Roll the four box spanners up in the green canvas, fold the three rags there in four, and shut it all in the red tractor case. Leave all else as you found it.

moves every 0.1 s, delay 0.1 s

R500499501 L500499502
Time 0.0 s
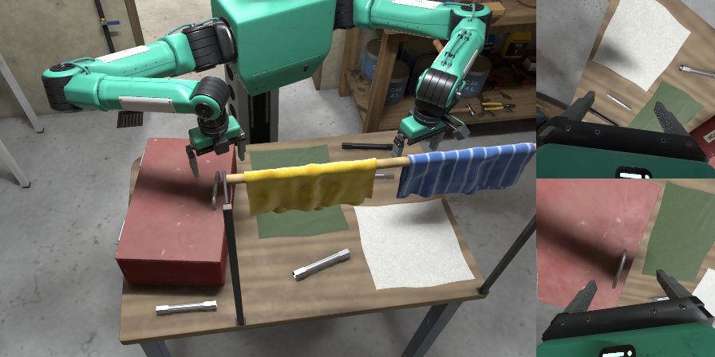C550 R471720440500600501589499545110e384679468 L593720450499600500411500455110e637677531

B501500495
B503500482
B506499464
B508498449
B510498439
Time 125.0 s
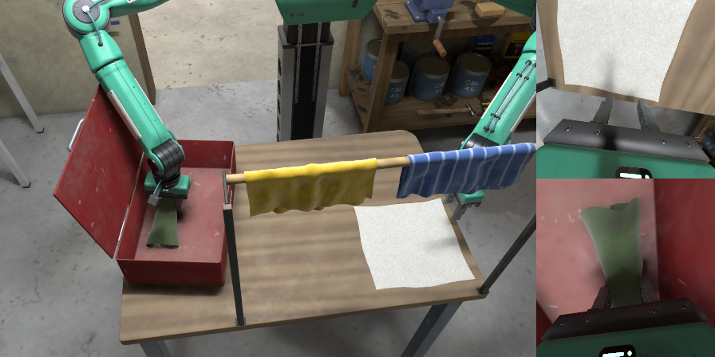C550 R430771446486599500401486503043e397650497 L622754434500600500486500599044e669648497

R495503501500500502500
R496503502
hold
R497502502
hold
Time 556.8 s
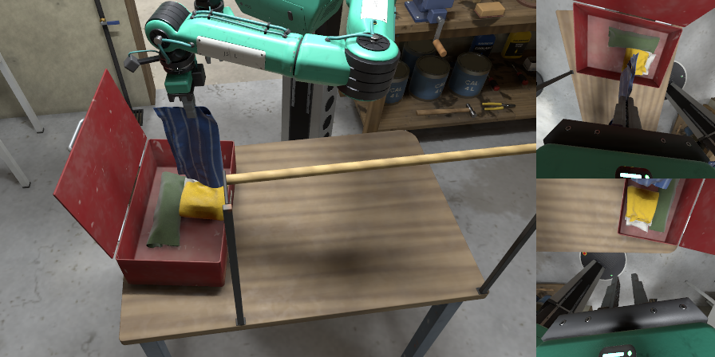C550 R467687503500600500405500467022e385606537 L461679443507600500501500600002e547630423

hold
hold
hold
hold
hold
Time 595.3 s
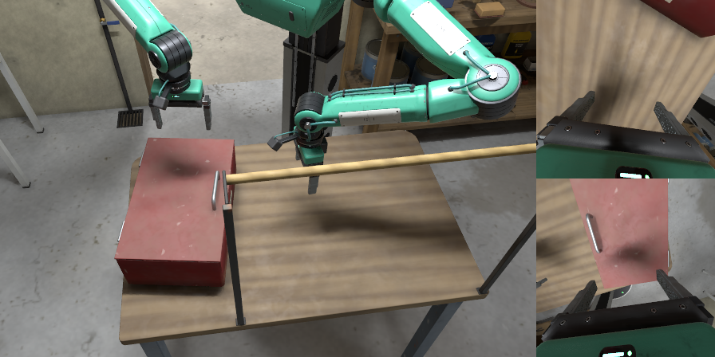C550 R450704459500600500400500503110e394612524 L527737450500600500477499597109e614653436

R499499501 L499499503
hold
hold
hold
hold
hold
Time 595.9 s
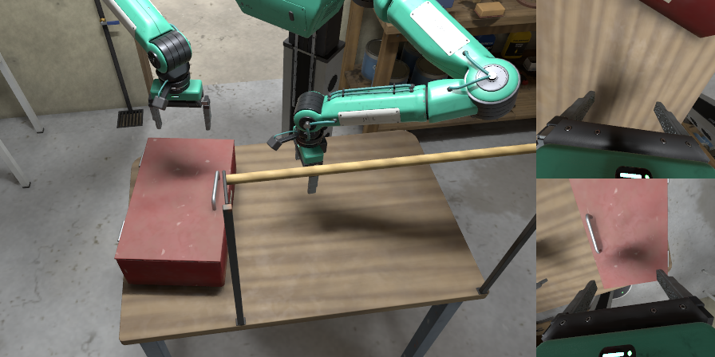C550 R450704459500600500400500503110e394612524 L526737450500600500477500597109e614653436

hold
hold
hold
hold
hold
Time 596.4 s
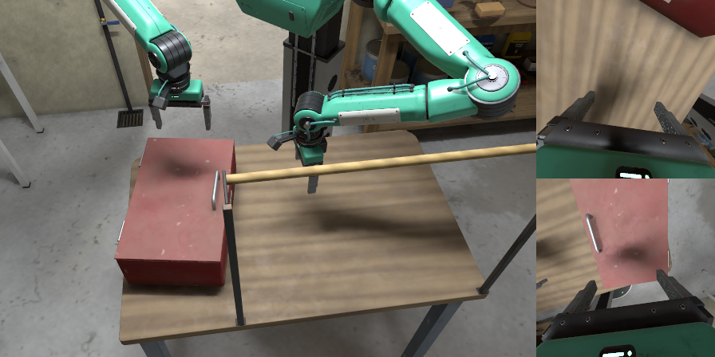C550 R450704459500600500400500503110e394612524 L527737450500600500477499597109e614653436

done
